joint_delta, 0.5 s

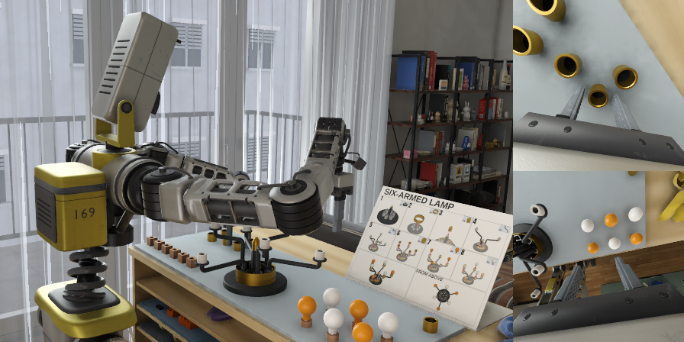R joints 97 71 -73 106 99 -112 36, 390 -350 267, 0 0 -100, 3 -100 0, 60. L joints 86 28 -104 62 -86 75 -112, 561 208 36, -1 1 -100, 56 -83 -1, 50. Torso joints 443. Base. Camera -500 -1215 613, 61 77 -18, 79 -62 3

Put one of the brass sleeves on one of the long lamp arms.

L491498499495498491497500 B500500500
